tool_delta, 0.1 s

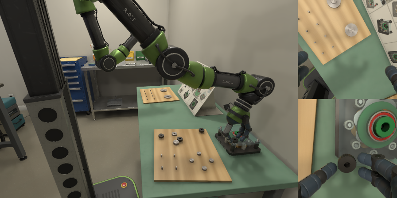R 352 432 540, 11 99 3, 96 -12 25, 30, tips 0 -24 145, 12 23 147, -12 23 146. L 64 209 1118, 16 98 8, 87 -10 -48, 111, tips 0 65 146, 12 -64 147, -12 -64 147. Base. Camera 515, -1 41 91, 100 3 0

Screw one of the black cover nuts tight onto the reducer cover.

R500500500501508428501t500500500i500500500m500500500 L500500500500500500501t500501500i500499500m500500500 B500500500
